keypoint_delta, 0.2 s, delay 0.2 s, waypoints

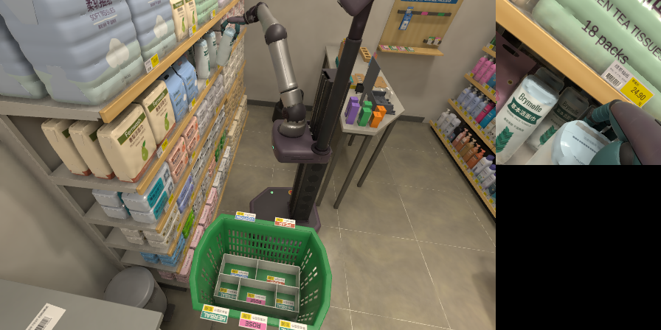R -111 416 1530, -43 90 7, -89 -44 15, 50, tips 15 13 124, 21 77 126, 4 78 125, -13 73 122, -28 106 101. Base. Camera 1702, 1 69 72, 100 -2 0

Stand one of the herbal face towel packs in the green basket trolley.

R536511428513499492535524474t499505500i500499500m500498499r500499499l500501499 B500500500
